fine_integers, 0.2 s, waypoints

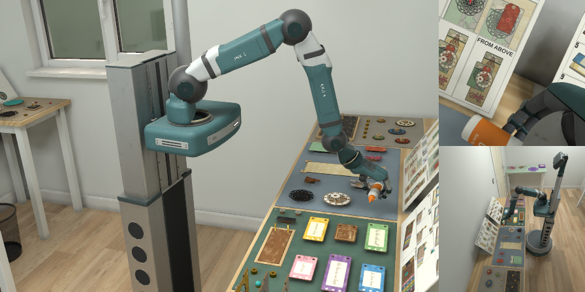R 561 254 79, 0 32 -95, 100 2 0, 24, tips 16 27 124, 21 67 125, 4 66 125. Base. Camera 809 -1146 807, -46 80 -37, 88 48 -6
56077,25397,7861,-20285,-20613,-3342,2400,1557,2745,12409,2134,6699,12489,358,6591,12534,0,0,0

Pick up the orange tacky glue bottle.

56100,25438,7949,-20304,-20567,-3383,932,1657,4250,11987,2095,5771,12230,384,6020,12355,0,0,-1
